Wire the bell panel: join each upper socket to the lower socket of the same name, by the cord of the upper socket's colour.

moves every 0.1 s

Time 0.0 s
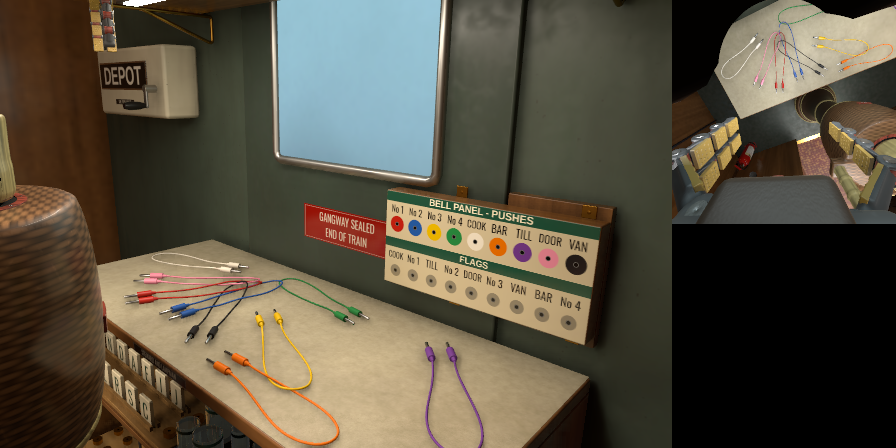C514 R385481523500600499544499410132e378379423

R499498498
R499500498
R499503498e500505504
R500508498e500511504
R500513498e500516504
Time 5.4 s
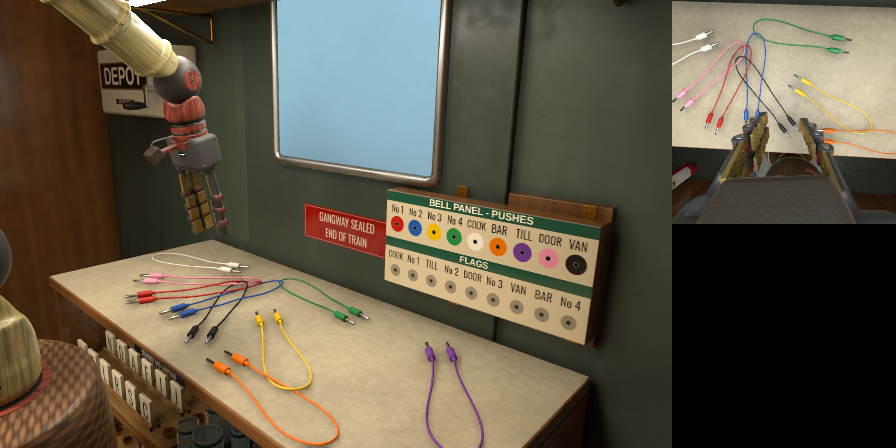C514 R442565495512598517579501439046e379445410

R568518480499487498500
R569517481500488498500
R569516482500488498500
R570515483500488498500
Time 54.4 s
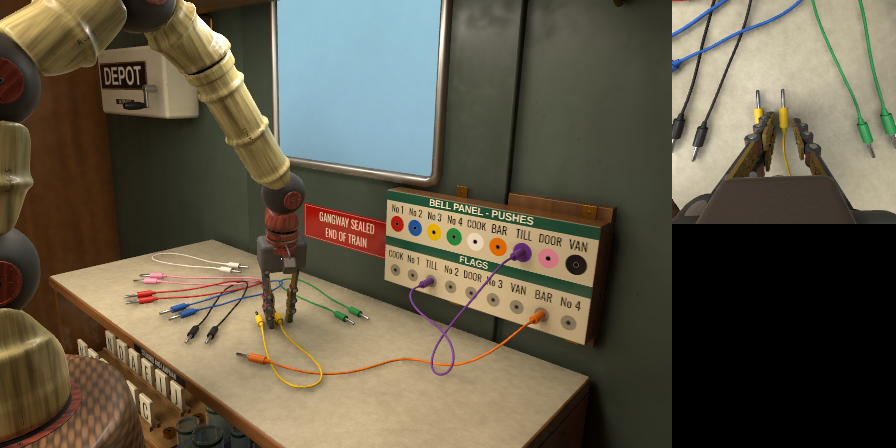C514 R471615501493598519595501532028e431466436

hold
hold
hold
hold
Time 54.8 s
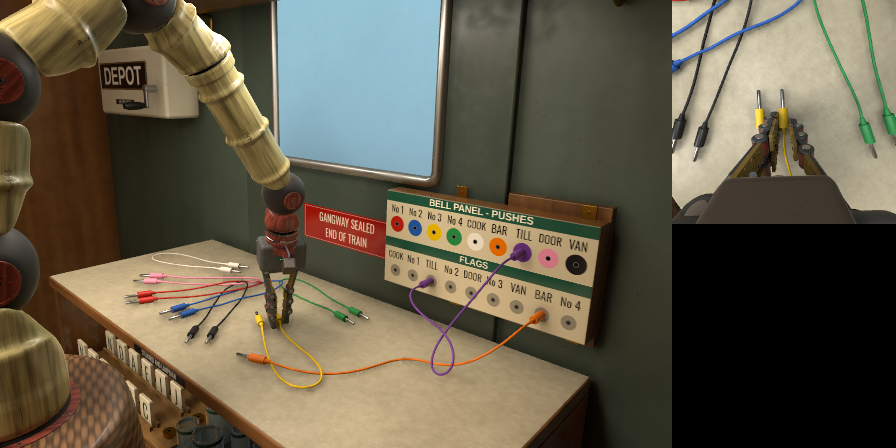C514 R470615501492598519595501532014e431467437

hold
hold
hold
R501492498500500500500
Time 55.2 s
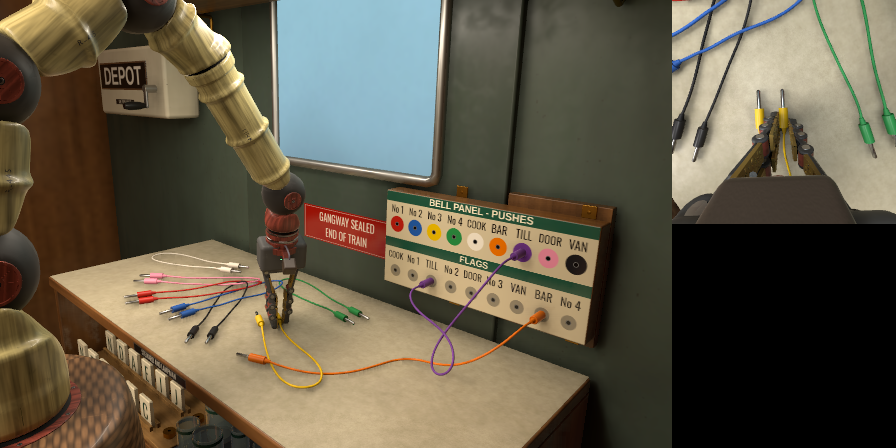C514 R470615501492598519595501532014e431467437

R501480498
R505463495500502500500
R510450492500505500500
R519443487500509501500
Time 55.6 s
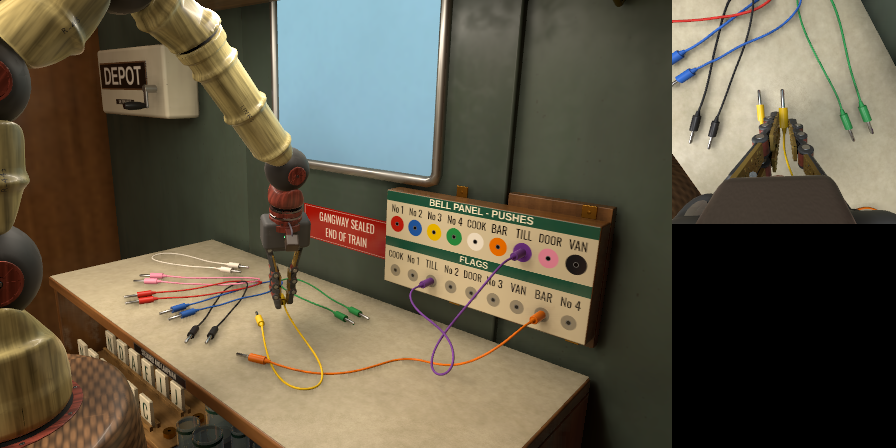C514 R474600499493598519596501528014e427461430

R528442483500511501500
R536445479500514500500
R542449476500516500500
R545455474500518500500
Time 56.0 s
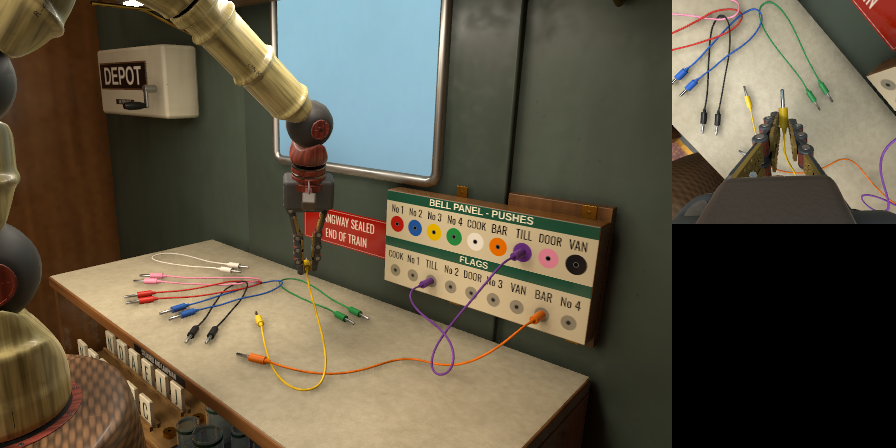C514 R488580491497598521600502508014e424454420

R548458473499519500500
R550463472499520500500
R552465472500520499500
R553470471500520499500
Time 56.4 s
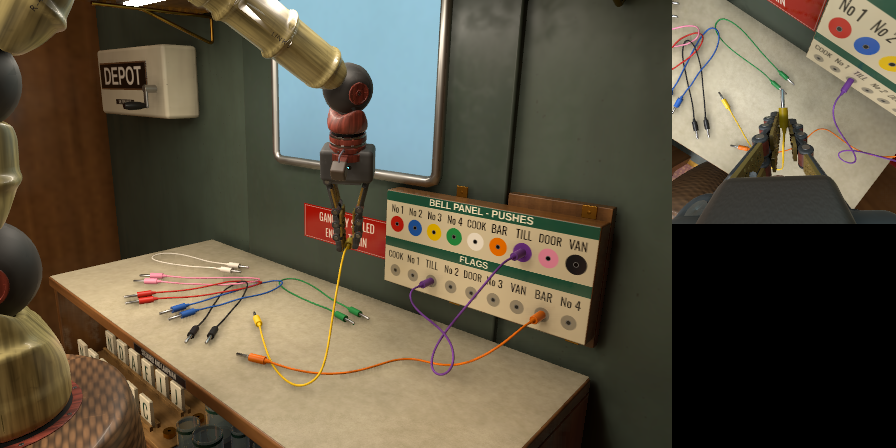C514 R509566481502598521598502481014e426452415

R554472470499520499500
R555474470499521500500
R556477470499521499500
R557481470500521499500
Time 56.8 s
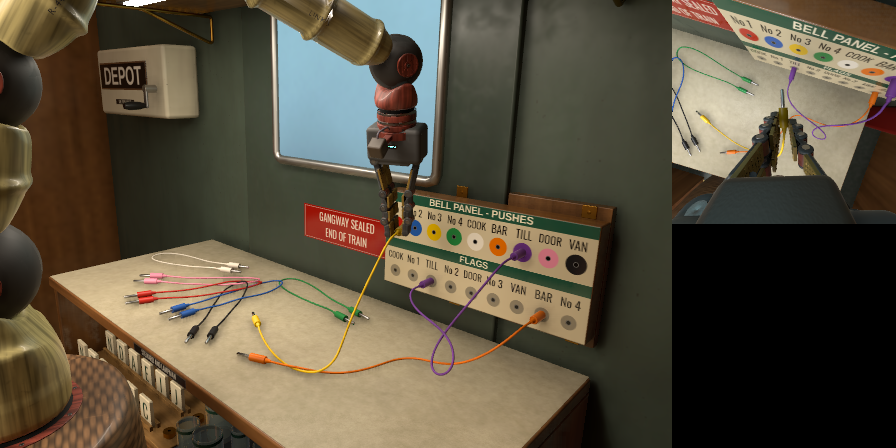C514 R531556470508598519589501454014e434453413

R556485470500520499500
R553491472500519499500
R547499477500517499500
R535509484500512499500
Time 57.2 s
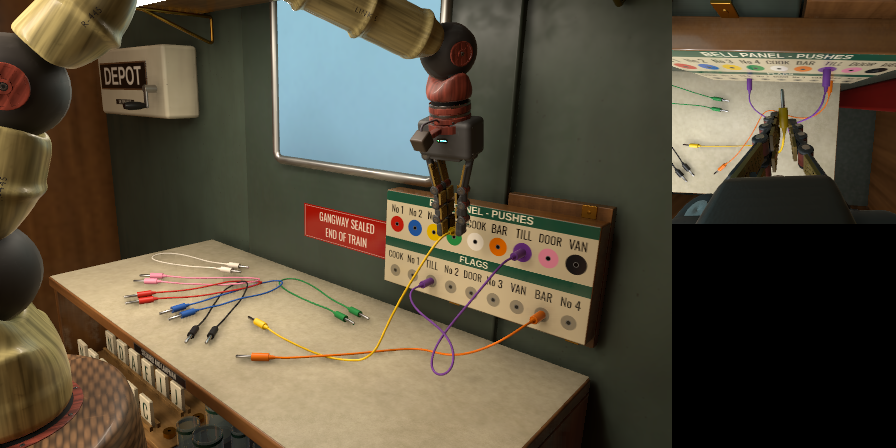C514 R552554460512598516575502434014e446458413

R522518491499507499500
R510529497
R503539500500501499500
R500552501
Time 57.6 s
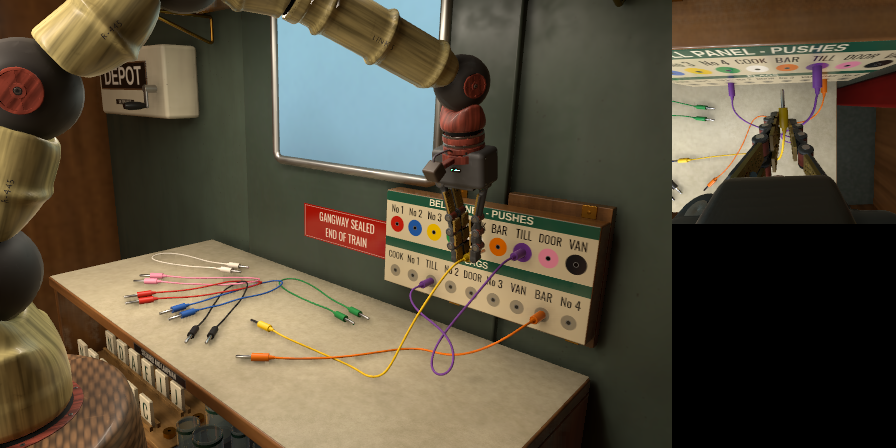C514 R556568459514598515572501431014e452462414

R501556501
R504551501
R506540501500500499500
R507525501
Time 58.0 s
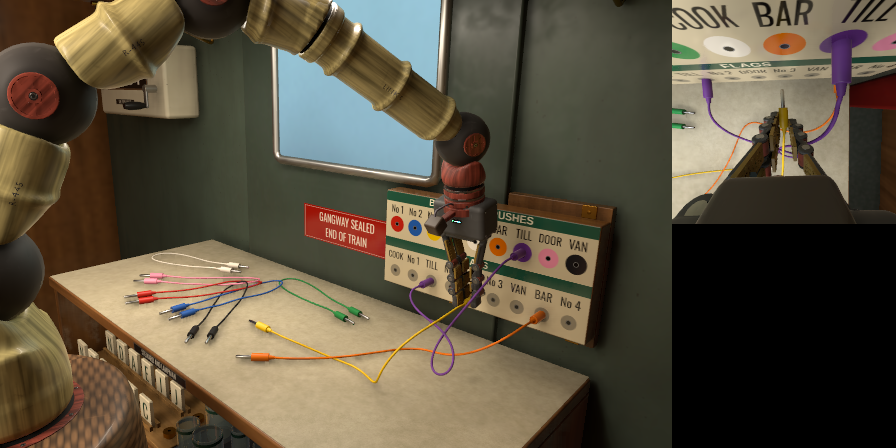C514 R558587460514598515572500431014e459469417

R507514502
R507506502
R506503502
R503501501
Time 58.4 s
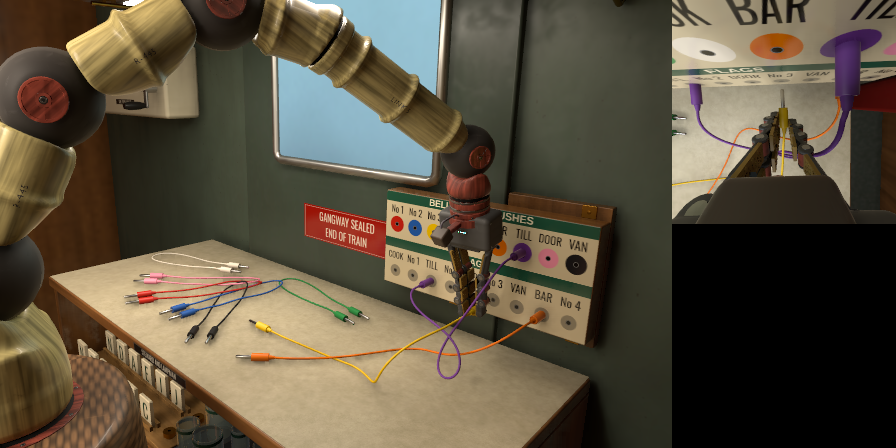C514 R561590461514598515572500431014e463473418

R501499501
hold
hold
hold
hold
